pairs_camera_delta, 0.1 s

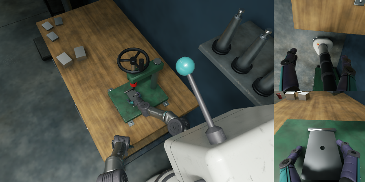R -24 37 1208, -44 -39 81, 83 -53 20, 71, tips 0 -40 96, 8 38 97, -8 47 97. L -65 305 951, -1 50 87, 86 -44 26, 83, tips 0 50 96, 8 -49 97, -8 -49 97. Camera 1110, 1 -50 -87

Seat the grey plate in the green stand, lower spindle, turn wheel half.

R: position x=+1 y=+0 z=-3 grip=-1 thumb thumb_x=+0 thumb_y=+0 thumb_z=+0 index index_x=+0 index_y=+1 index_z=+0 middle middle_x=+0 middle_y=-3 middle_z=+0
